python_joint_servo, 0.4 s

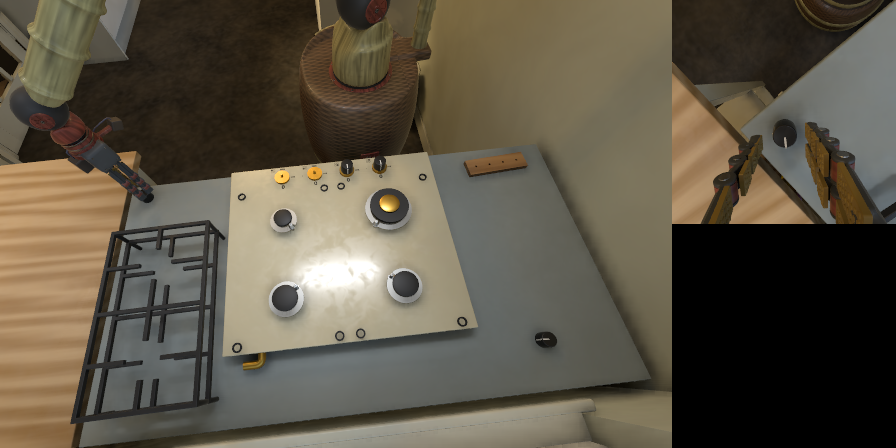R joints 73 38 27 64 0 51 -32, 239 -679 62, 0 0 -100, 66 75 0, 50. Torso joints 266. Base. Camera 781 -193 747, -42 5 -91, 18 98 -4
arm.servo_j([1.275, 0.667, 0.464, 1.119, 0.004, 0.890, -0.554])
arm.gripper.move(0.050)
torso.move(0.266)
base.move(0.000, 0.000, 0.000)

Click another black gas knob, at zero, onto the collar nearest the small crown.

arm.servo_j([1.273, 0.695, 0.480, 1.114, 0.000, 0.849, -0.549])
